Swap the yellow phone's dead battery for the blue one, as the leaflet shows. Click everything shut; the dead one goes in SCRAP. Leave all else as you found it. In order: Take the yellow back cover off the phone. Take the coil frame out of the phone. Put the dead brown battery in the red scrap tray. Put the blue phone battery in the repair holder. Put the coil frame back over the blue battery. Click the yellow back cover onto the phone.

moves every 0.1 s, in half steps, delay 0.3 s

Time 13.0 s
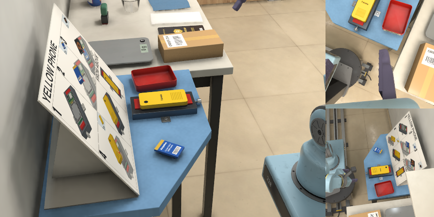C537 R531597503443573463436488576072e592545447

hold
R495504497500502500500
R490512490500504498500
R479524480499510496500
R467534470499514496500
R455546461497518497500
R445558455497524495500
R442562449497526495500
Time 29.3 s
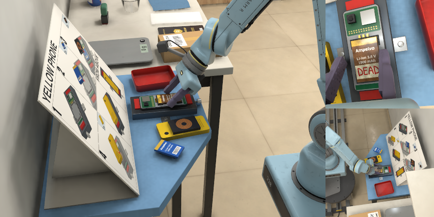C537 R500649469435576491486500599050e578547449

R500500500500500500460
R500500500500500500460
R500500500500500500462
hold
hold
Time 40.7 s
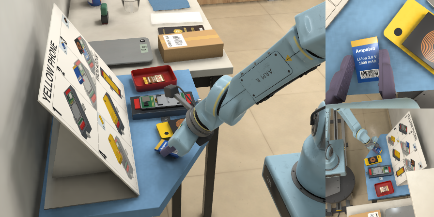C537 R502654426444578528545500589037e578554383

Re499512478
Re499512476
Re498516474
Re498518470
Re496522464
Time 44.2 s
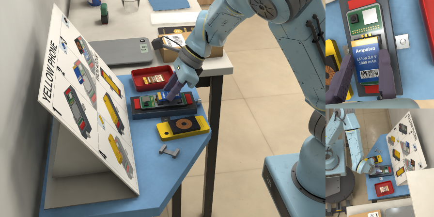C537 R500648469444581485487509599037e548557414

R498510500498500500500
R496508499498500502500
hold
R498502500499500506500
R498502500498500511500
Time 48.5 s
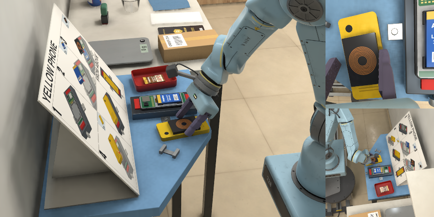C537 R508653447442580484474500597060e559553403

R500500500500500500460
R500500500500500500460
R500500500500500500460
R500500500500500500490
R500500500500500500490
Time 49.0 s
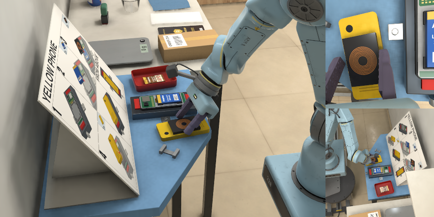C537 R508653447442580484474500597048e559553403

R500498500500500500490
R500488500
R498472502
R494454518500502500500
R488448537500506500500e526488509
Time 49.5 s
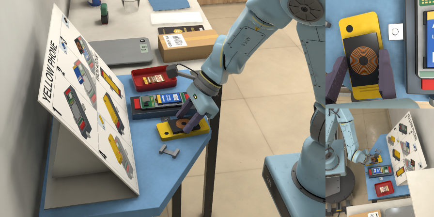C537 R508653447442580484474500597047e559553403

R479464562500510500500e482506510
R471486582500514500500e443518522
R470500586500514500500e433522533
R475506575500512500500
R485516546500508500500
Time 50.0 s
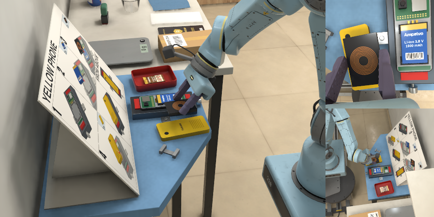C537 R505643455442580487478500598047e563551405

R494522520
R499516504
hold
hold
hold
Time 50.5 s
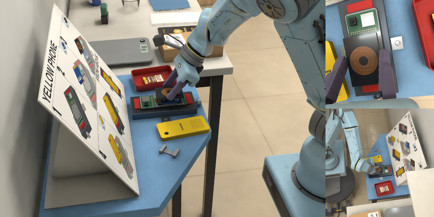C537 R500645470441580492487501599047e549556412

R500508500
R500516500
R500518498
R500514498
R500512500
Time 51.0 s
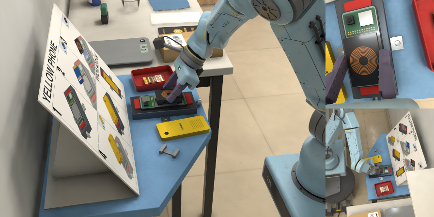C537 R500648471441580492487501599047e548557412

R500516500
R500512500
R500506500
R500502500
R500498500
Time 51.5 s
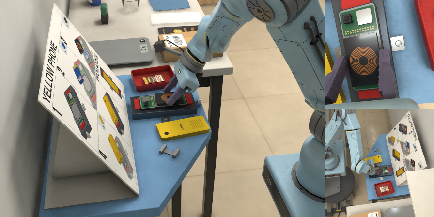C537 R500650470440580491487501599047e546558413

R500496500
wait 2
R500498500
R500500500500500500510
R500500500500500500509
hold
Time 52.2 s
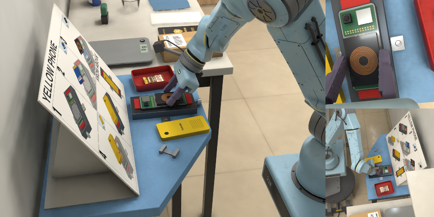C537 R500650470441580492487500599047e547558412

hold
hold
hold
R500484502
R502470500
R506466472500494498500
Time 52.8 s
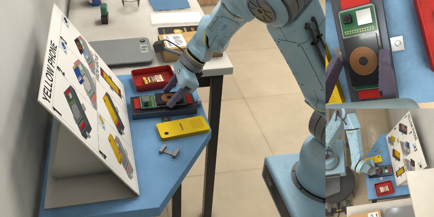C537 R500649471441580492487500599056e546558412

R512474440502488498500
R519492418502486498500e556480457
R520508414500486498516
R513512430500488498500
R509508457
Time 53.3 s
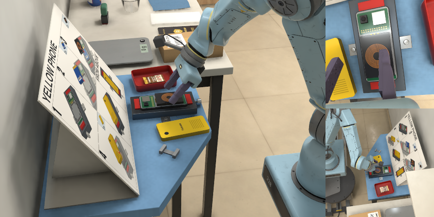C537 R501643464442581490482500598056e556554409

R506506478500496500500
R503502493500498500500
hold
hold
R504516501
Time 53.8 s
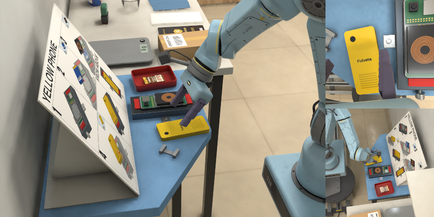C537 R504645449444581485474500597072e564552402

R507532503
R508538500
R508536498
R505532497
R503526495
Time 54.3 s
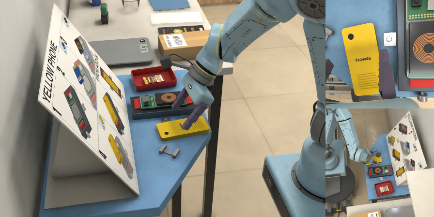C537 R505648449444581485474500597072e561552402

R503514495
hold
hold
hold
R500500500500500500460
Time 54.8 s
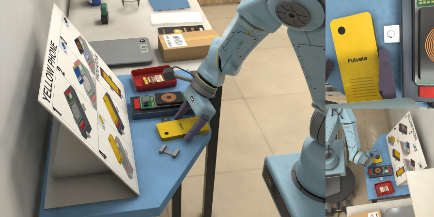C537 R507656448444581485474500597072e554556403

R500500500500500500460
R500500500500500500460
R500500500500500500460
R500500500500500500490
R500500500500500500490
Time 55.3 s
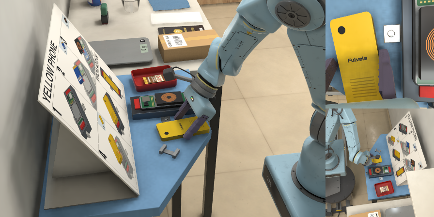C537 R507656448444581485474500597059e554556403

R500496500500500500490
R500486500
R498470502
R494448511500502500500
R487436527500504500500
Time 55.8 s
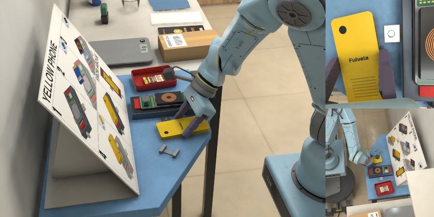C537 R507655448444581485474500597057e555555403

R473452555500508500500
R460478580500514500500
R457494587500516500500
R464502577500512500500
R474514551500508502500
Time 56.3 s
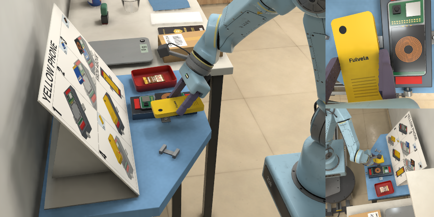C537 R502643457443581487478500598057e562551405

R487522523
R497516505
hold
hold
hold
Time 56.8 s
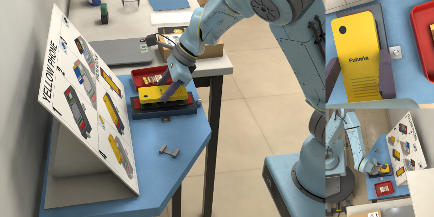C537 R495646471442581492487500599057e548557412

R500506500
R500514500
R500518500
R500516500498500500500
R500514500
R500514500
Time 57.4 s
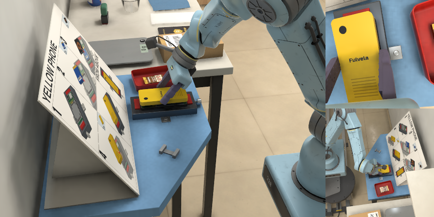C537 R495648471442581492487500599057e546558413

R500518500
R500520500
R500514500
R500508500503500497500
R500502500
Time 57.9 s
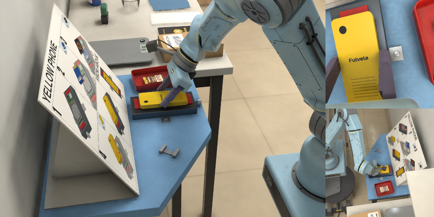C537 R495650471441580490487502599057e544559414

R500496500
R500494502
hold
hold
R500496500
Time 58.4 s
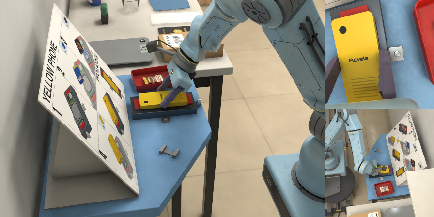C537 R496650471441581491487502599057e544559414

R500498500502500500515
hold
R500500500
hold
R500500500e497504495
R501486504e505498495
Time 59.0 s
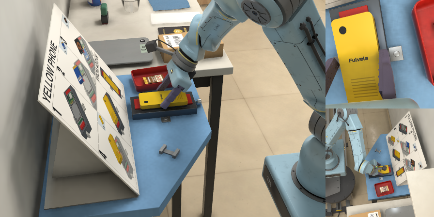C537 R495650471442581491487501599068e544559413

R501466506
R509440502
R515420501
R527410500
R531416501e576468492
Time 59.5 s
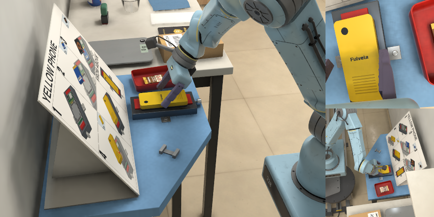C537 R496646472442581492487501599072e546558413

R527434502
R518460500
R508480500
hold
hold
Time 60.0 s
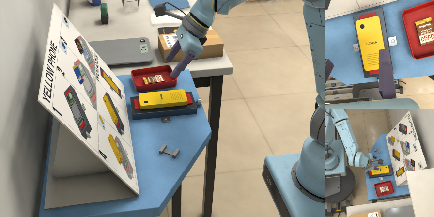C537 R502625472442581492487501599072e565549411

hold
hold
hold
hold
hold
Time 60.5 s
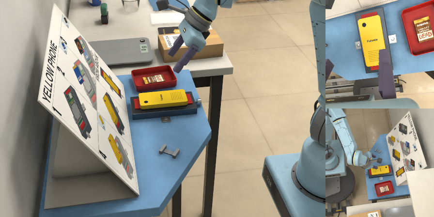C537 R503622472442581492487501599072e567548410

hold
hold
hold
hold
hold
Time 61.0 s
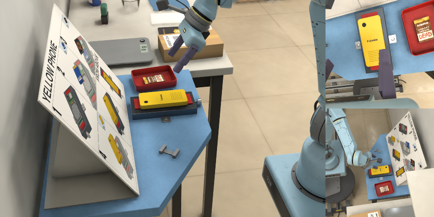C537 R503622472442581492487501599072e567548410

done
